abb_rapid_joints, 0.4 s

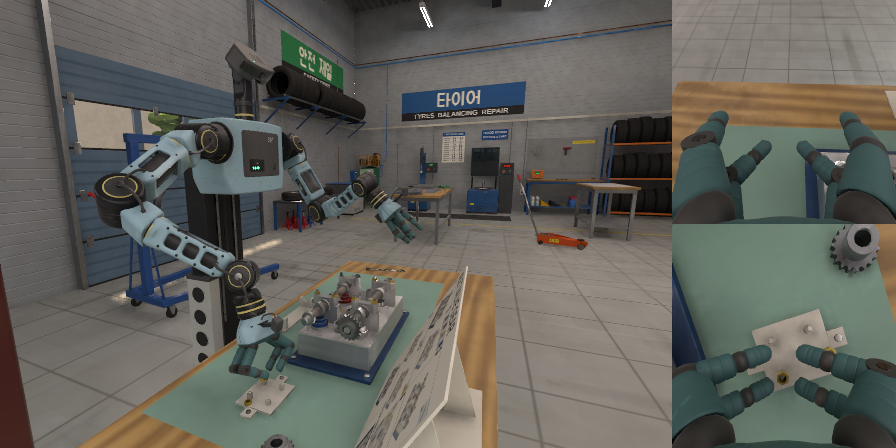R joints -2 63 -33 95 40 -47 138, 415 -424 31, 32 -10 -94, -30 -95 -1, 20, tips 19 -18 109, 19 18 109, -19 18 109, -19 -18 109. L joints 23 10 -31 102 -5 -79 123, 593 114 245, 70 3 -71, 2 -100 -2, 112, tips 19 66 131, 19 -66 131, -19 -22 132, -19 23 131. Torso joints 865. Base. Camera 806 -949 463, -40 90 -17, 91 41 -1
T_ROB_R: MoveAbsJ [-1.8,63.1,-32.7,94.8,39.7,-47.3,138.5], vmax, fine, tool0;
T_ROB_R: g_MoveTo 20.2;
T_ROB_R: Set_thumb [18.6,-18.2,109.2];
T_ROB_R: Set_index [18.6,18.2,109.2];
T_ROB_R: Set_middle [-18.6,17.7,108.5];
T_ROB_R: Set_ring [-18.6,-17.6,108.9];
T_ROB_L: MoveAbsJ [23.1,9.8,-30.9,101.9,-4.7,-79.3,123.3], vmax, fine, tool0;
T_ROB_L: g_MoveTo 111.7;
T_ROB_L: Set_thumb [18.9,66.1,131.1];
T_ROB_L: Set_index [18.6,-66.4,131.4];
T_ROB_L: Set_middle [-18.6,-22.0,131.5];
T_ROB_L: Set_ring [-18.6,22.6,131.2];
Set_torso [865.5];
Set_base [0.0,0.0,0.0];

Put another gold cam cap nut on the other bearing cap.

T_ROB_R: MoveAbsJ [-1.5,59.1,-32.1,92.3,34.9,-49.2,144.6], vmax, fine, tool0;
T_ROB_R: g_MoveTo 20.1;
T_ROB_R: Set_thumb [18.6,-18.6,109.3];
T_ROB_R: Set_index [18.6,18.4,109.2];
T_ROB_R: Set_middle [-18.6,17.9,108.6];
T_ROB_R: Set_ring [-18.6,-17.8,109.0];
T_ROB_L: Set_thumb [18.9,65.8,130.4];
T_ROB_L: Set_index [18.6,-66.3,131.5];
T_ROB_L: Set_middle [-18.6,-22.2,131.6];
T_ROB_L: Set_ring [-18.6,22.7,131.1];
